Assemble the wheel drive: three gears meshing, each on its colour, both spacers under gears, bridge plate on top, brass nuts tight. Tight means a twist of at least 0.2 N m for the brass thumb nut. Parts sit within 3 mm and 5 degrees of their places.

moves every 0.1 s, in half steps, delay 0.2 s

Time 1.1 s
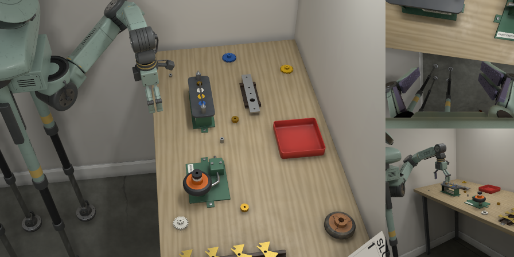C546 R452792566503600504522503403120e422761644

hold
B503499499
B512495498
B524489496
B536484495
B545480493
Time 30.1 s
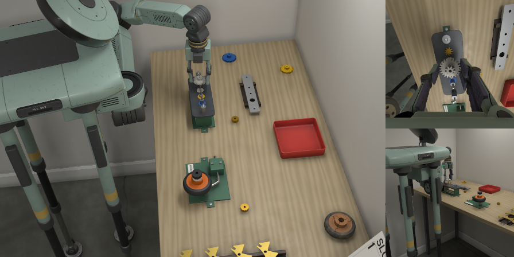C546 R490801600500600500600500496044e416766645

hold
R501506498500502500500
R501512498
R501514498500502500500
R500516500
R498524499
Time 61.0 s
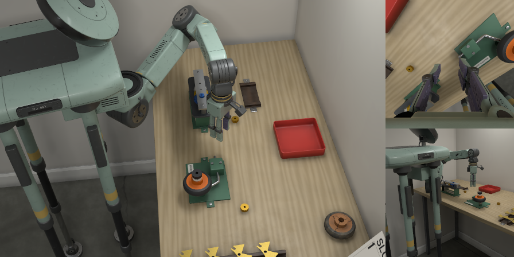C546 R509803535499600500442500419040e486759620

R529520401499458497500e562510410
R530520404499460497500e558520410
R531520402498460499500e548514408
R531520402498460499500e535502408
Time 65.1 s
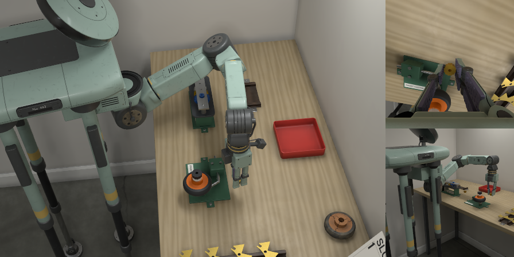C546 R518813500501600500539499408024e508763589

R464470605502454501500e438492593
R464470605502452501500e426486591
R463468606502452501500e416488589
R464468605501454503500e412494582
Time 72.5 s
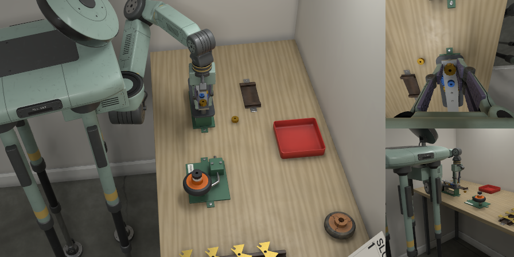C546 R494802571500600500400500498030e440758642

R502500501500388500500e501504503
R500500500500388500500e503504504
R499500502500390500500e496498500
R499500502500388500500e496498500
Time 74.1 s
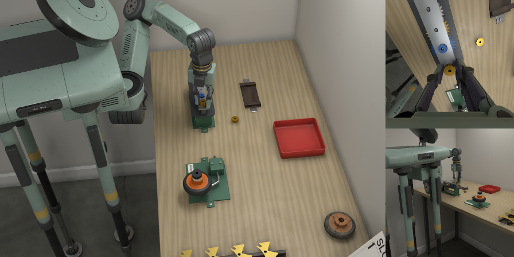C546 R493802572500600500596500473025e440759642

R501502498500610500500e526528506
R501502498500614500500e516516503
R501502498500616500500e508508502
R501502498500616500500e502502501
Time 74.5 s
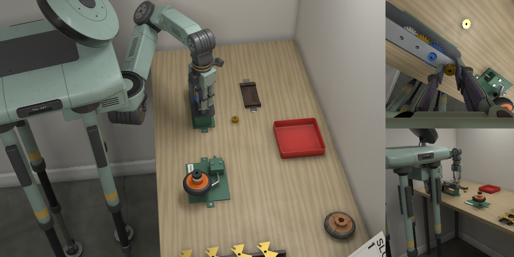C546 R494802572500600500555500416024e447767644

R500502500500616500500e502504501
R500502500500612500500e504506502
R500502500500614500500e500500500
R500502500500614500500e496494498
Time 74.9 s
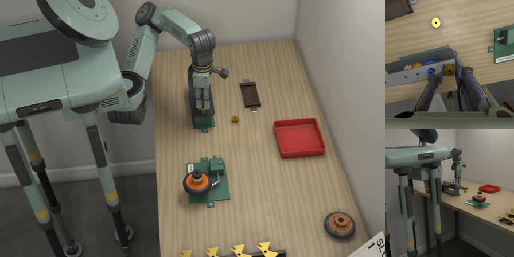C546 R494802571500600500474500404024e449768645

R500502500500614500500e497494496
R500502500500612500500e503502499
R499502502500614500500e503504499
R499502502500614500500e498500499
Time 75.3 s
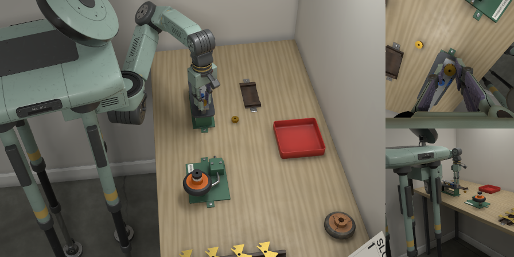C546 R494802571500600500417500444024e449768645

R499502502500612500500e494496499
R499502502500614500500e494494499
R499502502502612501500e504502500
R501502503500614500500e506508501
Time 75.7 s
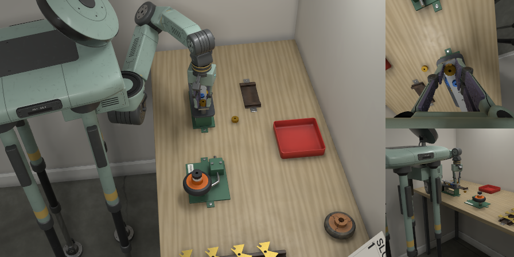C546 R493802571500600500406500534024e448768645

R501502503500614500500e500502500
R501502503500614500500e493496501
R501502503501614498500e495494497
R501502503501614498500e500502500
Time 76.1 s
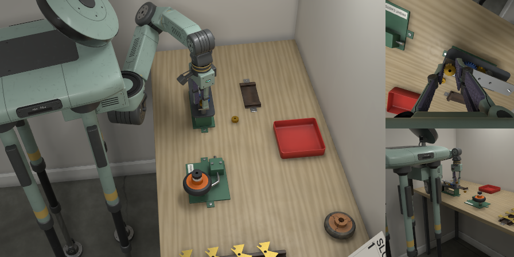C546 R493802571499600500452500588024e449768645

R502502501500612500500e505508503
R502502501500610500500e522528506
R502502501500592500500
R502502501500568500500
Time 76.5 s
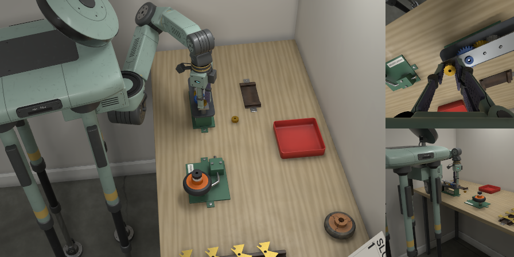C546 R493802571500600500542500591024e449769645

R502502501500540500500
hold
hold
R501502498500474500510e482480500
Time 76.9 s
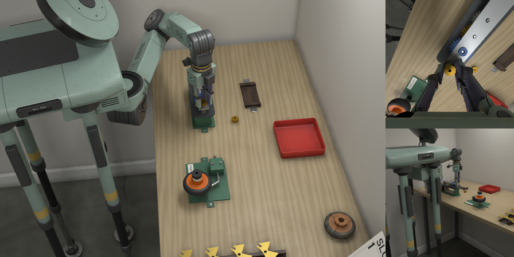C546 R493802572500600500576500565024e456777646

R501502498500446500506
R501500498500418500500e449444496
R500498500500398500500
R500498500501390498500e429422482
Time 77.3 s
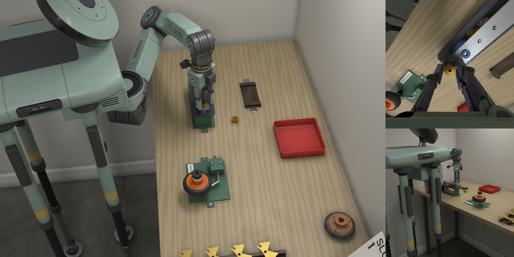C546 R493802571499600500557500582030e453773645

R501500498501388498500e447440481
R501500498498390499500e477476492
R501500498498388499500e497500501
R502500501500388500500e505506503
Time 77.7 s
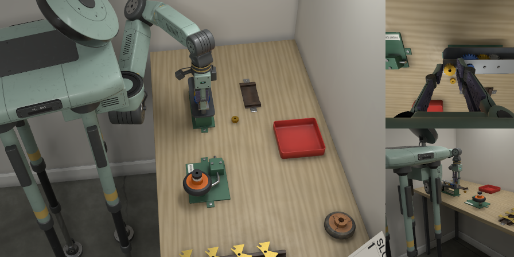C546 R493802571500600501480499598030e440759642

R500500500500386500500e496496498
R502500501500388500500e495492497
R500500500500386500500e498498499
R503500499500386500500e504504502
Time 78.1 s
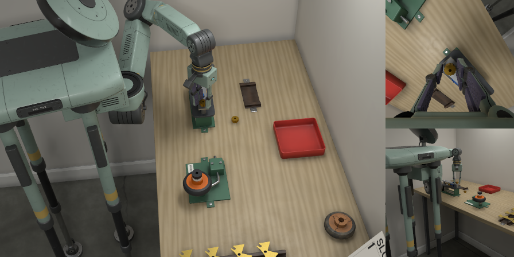C546 R493802571500600500415500553030e440758642

R502500501500388500500e505506503
R502500501500390500500e500500500
R500500500500388500500e495494497
R500500500500388500500e496498498
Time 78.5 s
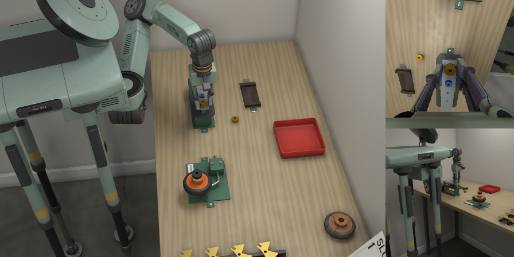C546 R494802571500600500404500473030e440758642

R501500503500386500500e502504501
R501500503500388500500e505508503
R499500502500388500500e504504502
R500500500500388500500e496496498
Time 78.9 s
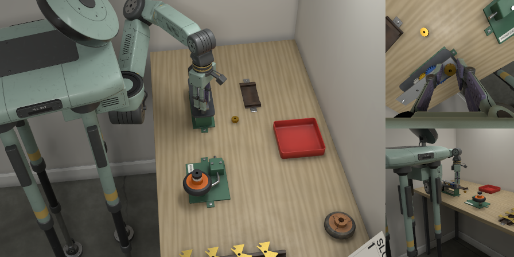C546 R494802571500600500454500411030e440758642

R500500500500388500500e496496498
R499500502502388501500e502502501
R499500502502390501500e505506503
R500500500500386500500e495494497
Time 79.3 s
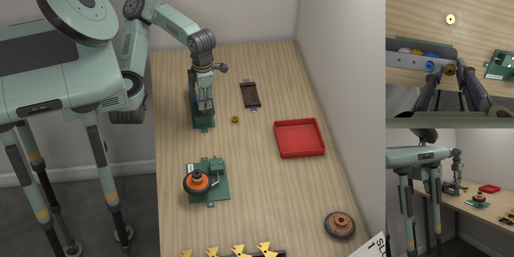C546 R494802571500600500533500406030e439758642

R498500499500390500500e490492498
R497500501500408500500e499504502
R499502502500436500484e499502502
R500500500500486500500
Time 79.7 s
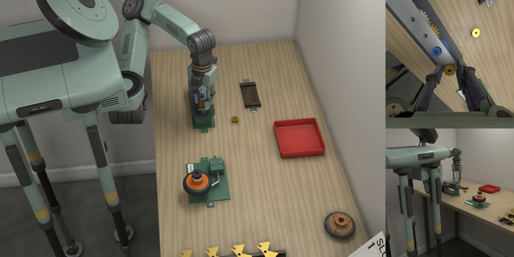C546 R493802572500600500591500458030e439757641

R500500500500538500500
R501500498500578500500
R501500498500600500500
R501500498500612500500e538542509
